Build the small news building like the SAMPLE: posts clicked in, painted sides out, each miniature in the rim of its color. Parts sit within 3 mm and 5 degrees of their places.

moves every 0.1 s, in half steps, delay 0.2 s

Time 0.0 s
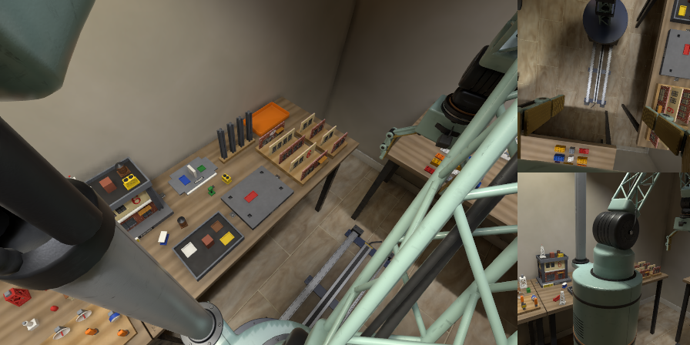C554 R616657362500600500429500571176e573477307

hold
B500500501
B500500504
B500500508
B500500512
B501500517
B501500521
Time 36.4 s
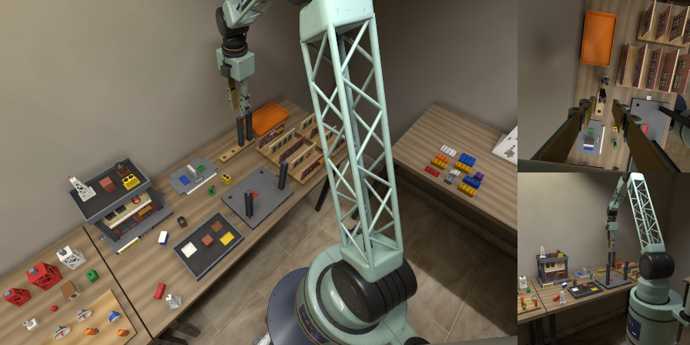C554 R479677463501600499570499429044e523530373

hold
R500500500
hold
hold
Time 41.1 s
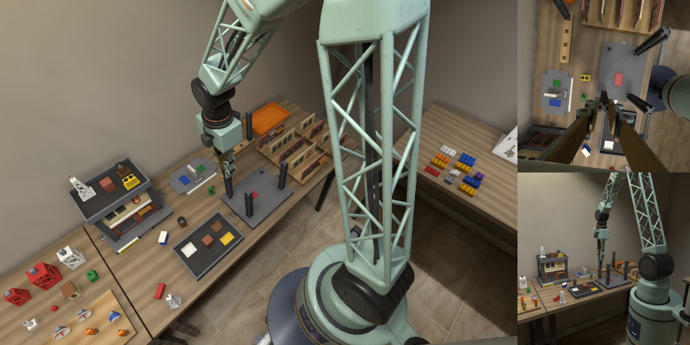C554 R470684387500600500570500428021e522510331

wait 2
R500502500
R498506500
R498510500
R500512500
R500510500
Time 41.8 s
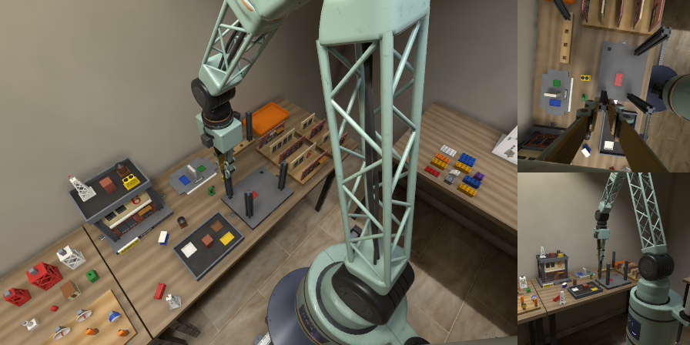C554 R470685387500600500570500428021e522510332

R500508500
R500508500
R500510500
R500510500
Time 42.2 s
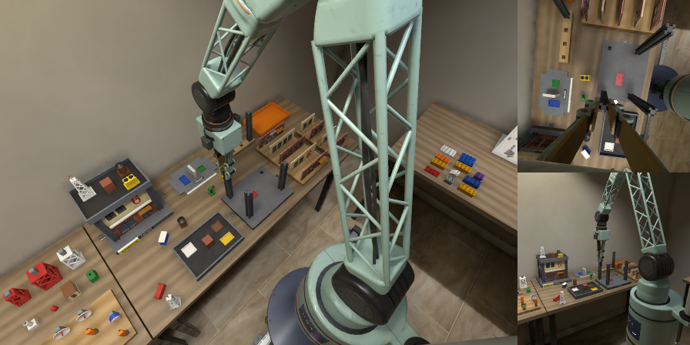C554 R470687387500600500570500428021e521511333

R500510500
R500510500
R500510500
R500508500
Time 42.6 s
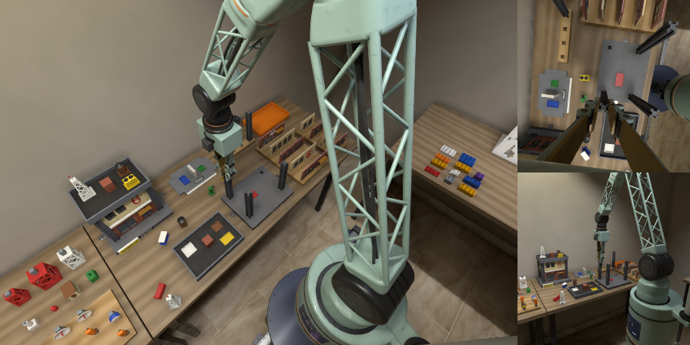C554 R470689387500600500570500428021e519512334

R500500500
hold
hold
hold
hold
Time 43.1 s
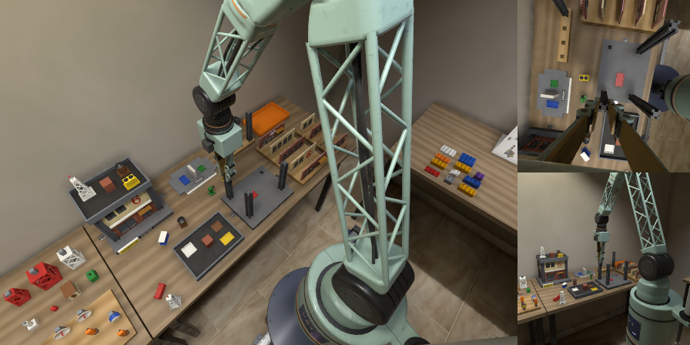C554 R470690387500600500570500428021e519512334

hold
R500506500
R500510500
R500514500
R500518500
R502518500
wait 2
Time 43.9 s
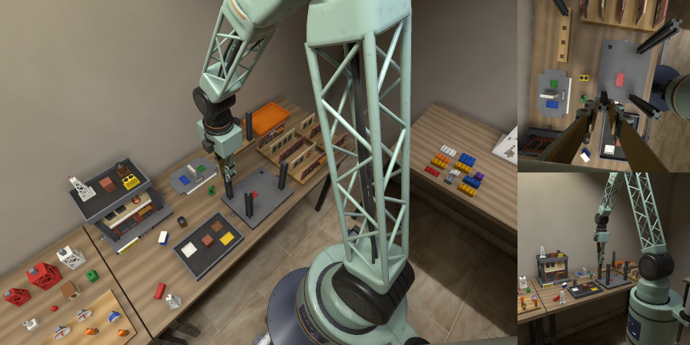C554 R470691387500600500570500428022e518512335

R500510498
R500510498498498500511
R500506500
R500498502500500500500
R500480500
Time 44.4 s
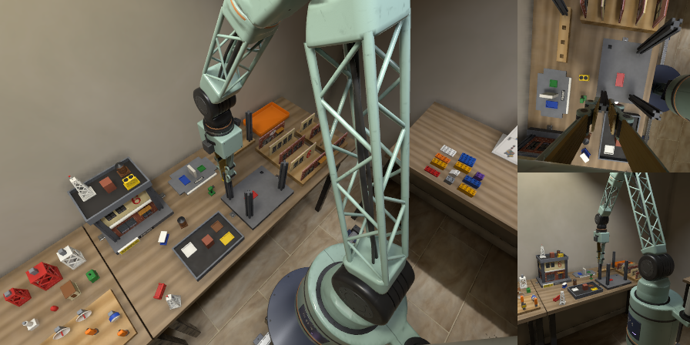C554 R470692386500600499570500429029e518513336

R500472500
R500466500
R500462500
R500466500
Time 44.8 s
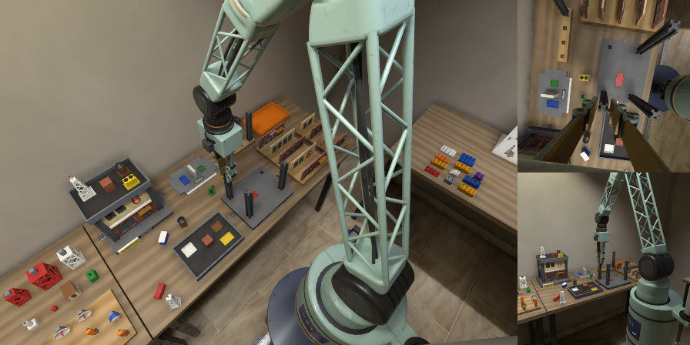C554 R470688387500600500570500429032e521511333

R500474500
hold
hold
hold
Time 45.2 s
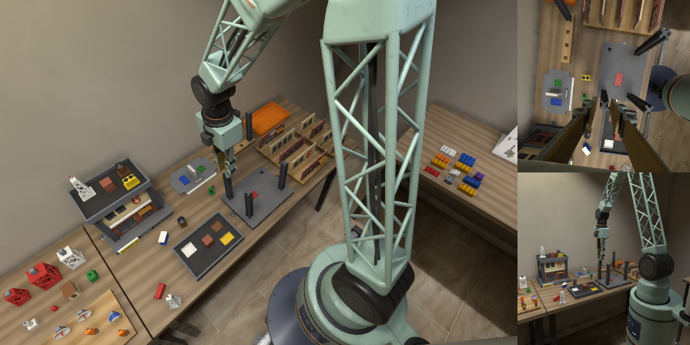C554 R470682387500600500570500429032e524509330

R500500500500500500468
hold
hold
hold
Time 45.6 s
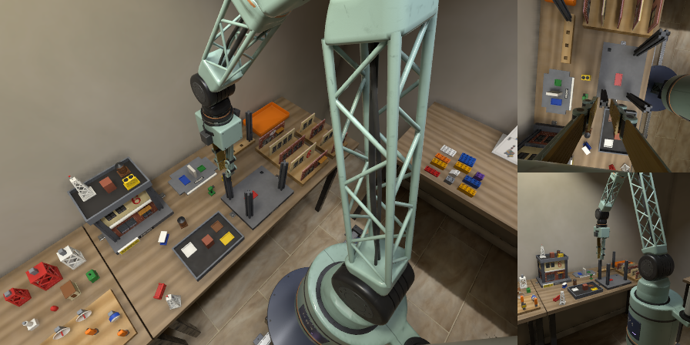C554 R470682387500600500570500429032e524509330

hold
hold
hold
hold
